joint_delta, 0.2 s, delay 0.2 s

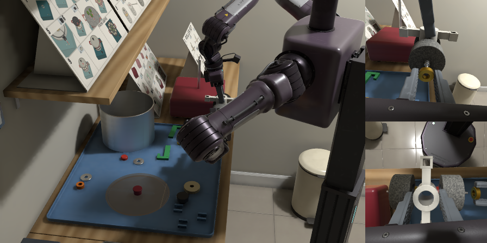R joints 116 13 -120 102 -69 33 147, 398 -57 196, -23 -10 -97, -46 89 2, 41. L joints 62 70 -122 125 22 13 -134, 356 45 148, 37 -91 -21, -93 -38 0, 25. Torso joints 825. Base. Camera -269 1296 1008, 45 -72 -52, -85 -53 1

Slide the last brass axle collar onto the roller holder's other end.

R504505500503497503497490 L498496500502502496498475 B500500500
